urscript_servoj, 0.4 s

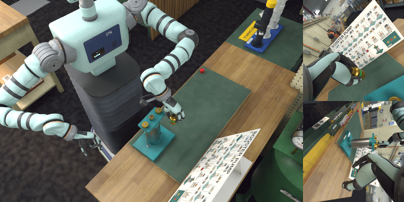R joints -5 71 0 130 85 -53 -36, 397 -308 163, 55 -15 -82, 27 96 0, 32, tips 13 8 105, 13 70 106, 5 37 62. L joints 85 28 -66 91 90 -123 137, 536 15 239, 0 0 -100, -94 -35 0, 22, tips 12 -21 104, 18 -56 105, 3 -56 105. Torso joints 301. Base. Camera 949 -385 1144, -48 35 -80, 64 76 -5
servoj([-0.0810, 1.2453, -0.0050, 2.2767, 1.4799, -0.9302, -0.6243]) # right
rq_move(153) # right
set_thumb([0.013, 0.008, 0.105]) # right
set_index([0.013, 0.070, 0.106]) # right
set_middle([0.005, 0.037, 0.062]) # right
servoj([1.4888, 0.4895, -1.1497, 1.5799, 1.5791, -2.1520, 2.3825]) # left
rq_move(186) # left
set_thumb([0.012, -0.021, 0.104]) # left
set_index([0.018, -0.056, 0.105]) # left
set_middle([0.003, -0.056, 0.105]) # left
set_torso([0.301])
set_base([0.000, 0.000, 0.0000])

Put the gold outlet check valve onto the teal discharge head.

servoj([-0.0798, 1.2454, -0.0060, 2.2769, 1.4796, -0.9308, -0.6231]) # right
rq_move(154) # right
set_thumb([0.013, 0.009, 0.105]) # right
servoj([1.6797, 0.4269, -1.2085, 1.6310, 1.8567, -2.2899, 2.6369]) # left
rq_move(233) # left
set_thumb([0.014, -0.038, 0.099]) # left
set_index([0.017, -0.045, 0.102]) # left
set_middle([0.003, -0.051, 0.103]) # left
set_base([0.000, 0.000, 0.0004])
